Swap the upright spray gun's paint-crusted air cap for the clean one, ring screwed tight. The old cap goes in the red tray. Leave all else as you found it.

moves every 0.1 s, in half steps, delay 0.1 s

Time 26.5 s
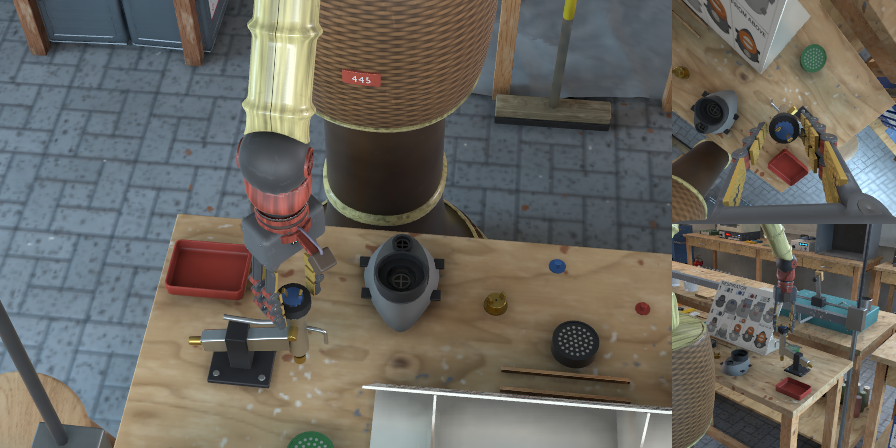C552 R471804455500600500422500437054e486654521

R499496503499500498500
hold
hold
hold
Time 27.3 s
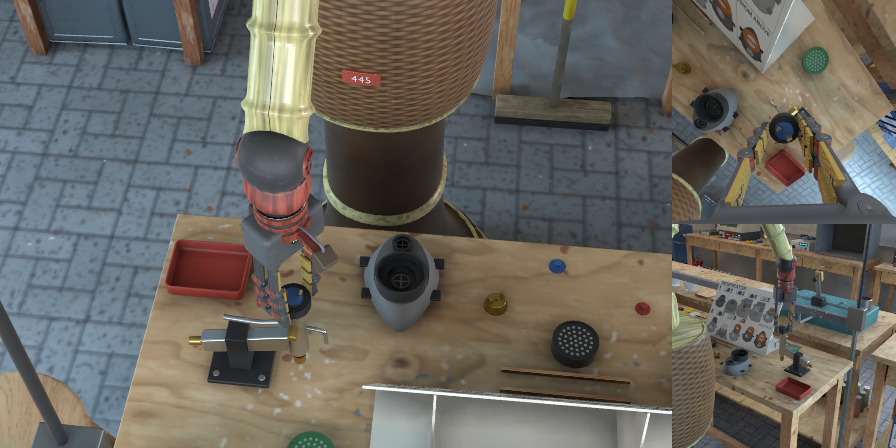C552 R471804455500600500429500429045e486654521

R499498503500390500500
R499498503498388501500
R499498503497386499500
R499498503499386498500
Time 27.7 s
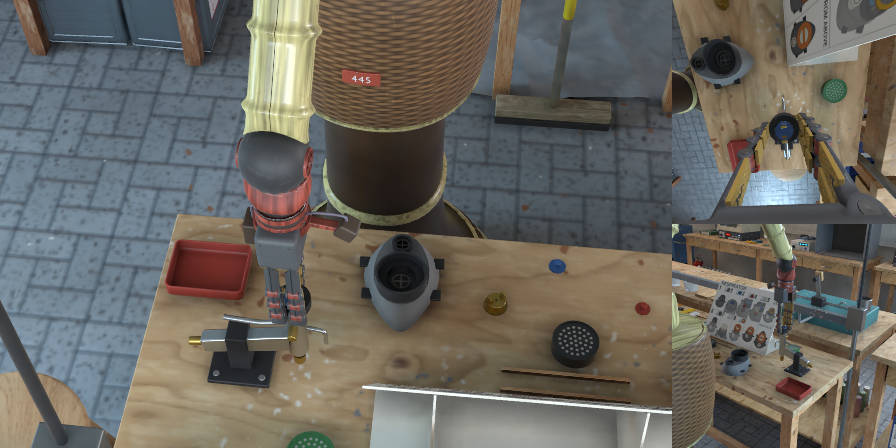C552 R471803455500600500494500400044e486654521

R499498503497386499500
R500498504497386499500
R500498504497386499500
R500498504499386498500
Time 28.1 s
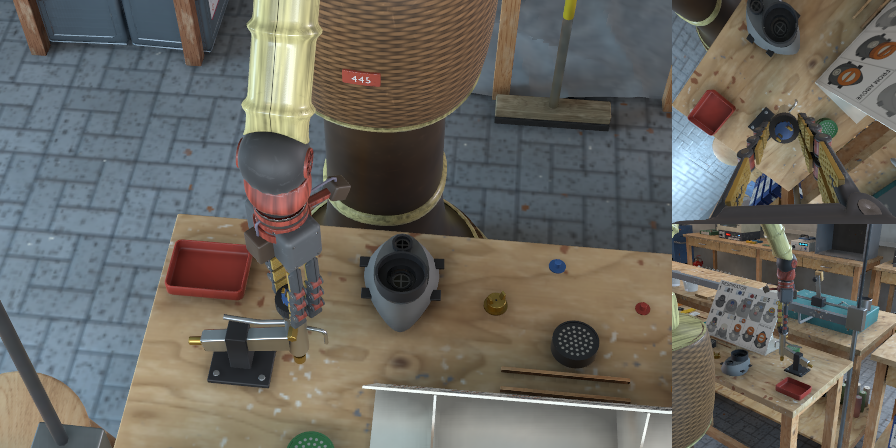C552 R471803455500600501569501428044e486654521

R500498504499386498500
R500498504499388498500
R500498504499388498500
R500498504499386498500
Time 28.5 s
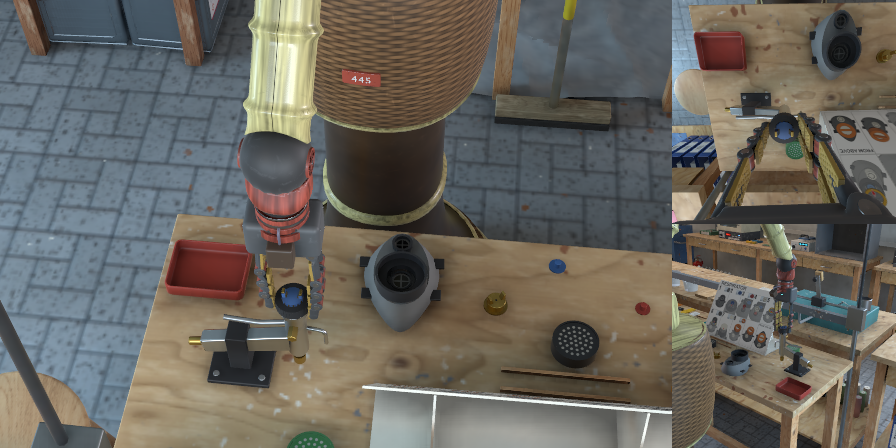C552 R471803455499600500600501500044e486654521

R500498504499386498500
R500498504501386497500
R500498504501386497500
R500498504501386497500
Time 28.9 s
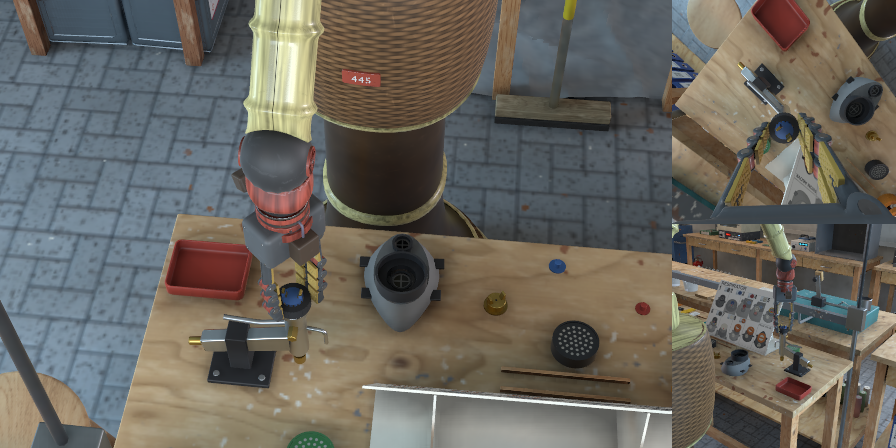C552 R471803455499600500569501573044e486654521

R500498504501386497500
R500498504502386499500
R500498504502388499500
R500498504502388499500
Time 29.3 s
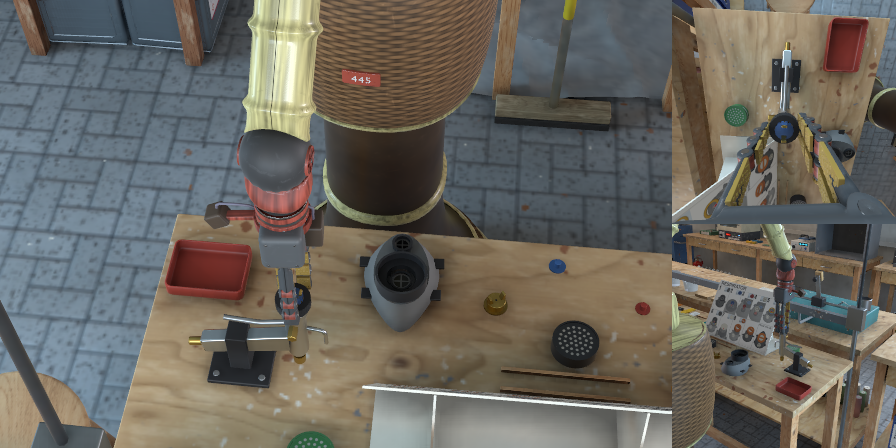C552 R471803455499600500494500600044e486654521

R500498504502386499500
R500498504500394500510
R500498504500432500509
R499498503502472499500
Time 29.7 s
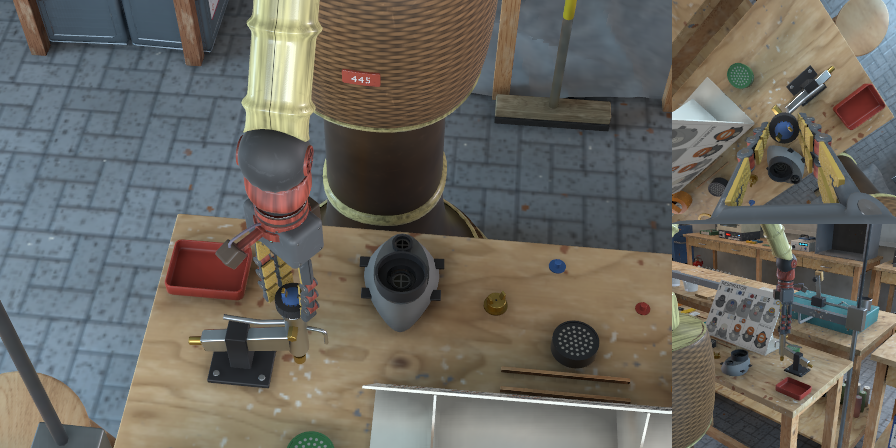C552 R471803455500600499425500566044e486654521

hold
hold
hold
R498496504500508500500
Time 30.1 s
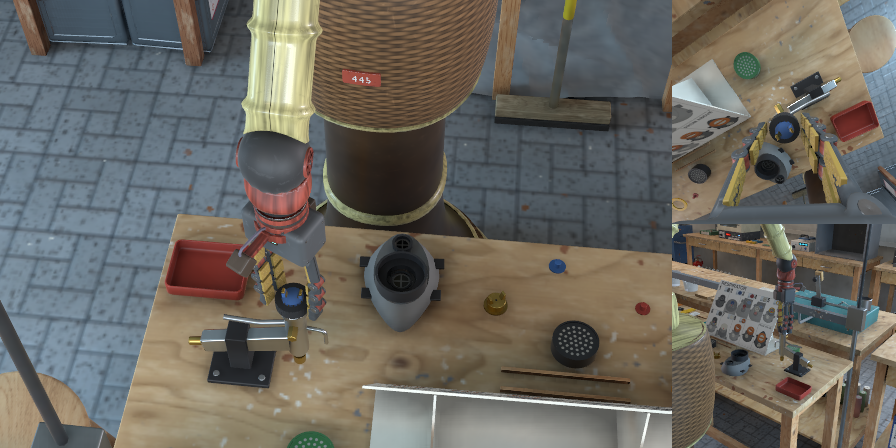C552 R472803455500600500417500556053e486654521

R498496504500546500500
R499496503500588500500
R499496503500612500500
R499496503500616500500
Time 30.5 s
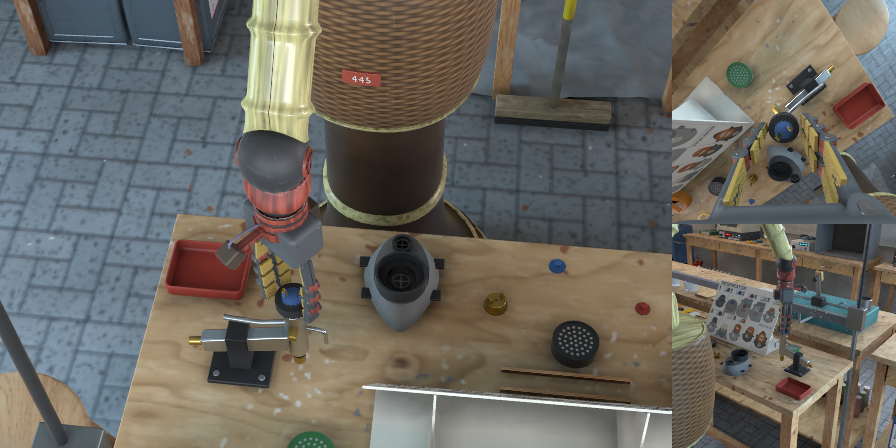C552 R471803455500600500438500578054e486654521

R498496501501616502500
R498496501501614502500
R498496501500614500500
R499496503500616500500
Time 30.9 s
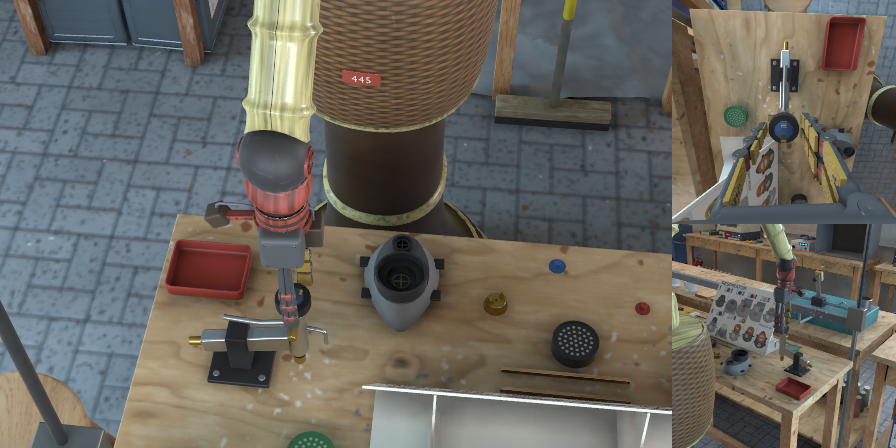C552 R471803455500600500516500599054e486654521

R498496504500616500500
R499496503500614500500
R499496503500614500500
R499496503500616500500
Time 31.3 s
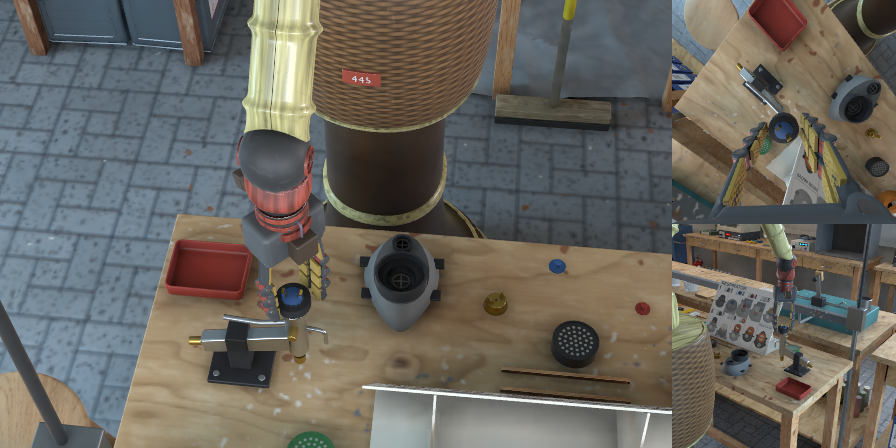C552 R471803455500600500583500556054e486654521

R499496503500616500500
R499498503500614500500
R499496503500614500500
R498496504500616500500
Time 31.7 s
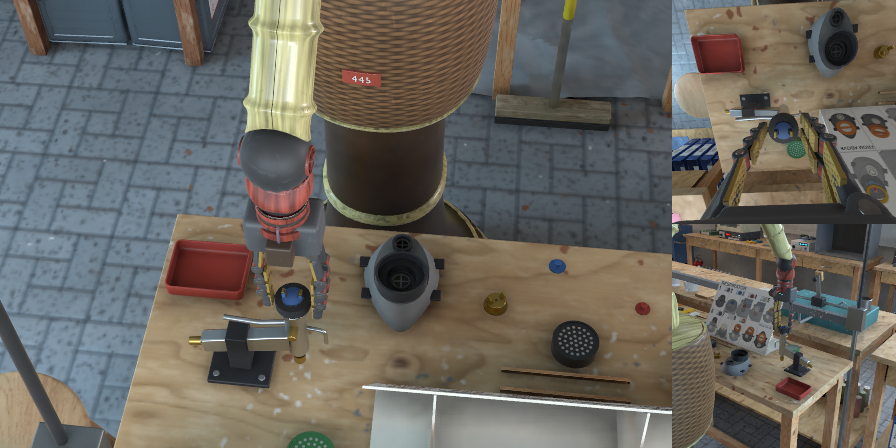C552 R472803455499600500597501477054e486654521

R498496504499616498500
R499496503499614498500
R499496503502614499500
R498496501502616499500
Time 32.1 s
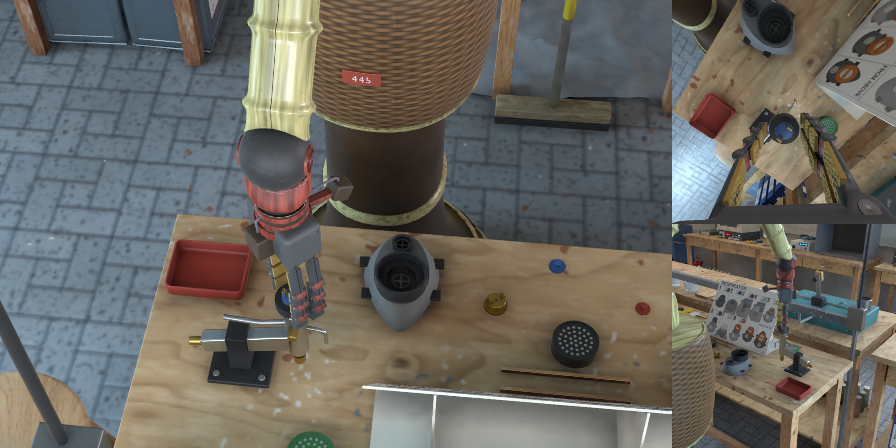C552 R472803455500600500549500413054e486654521

R498498501500616500500
R499496503500614500500
R499496506500614500500
R498496504500608500482
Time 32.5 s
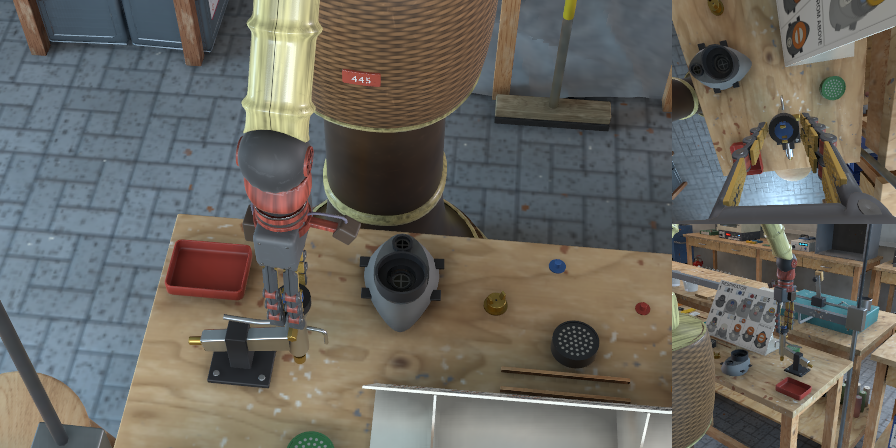C552 R472803455500600500469500405054e486654521

R499496503500576500500
R498496501500538500500
R499496503500512500500
hold
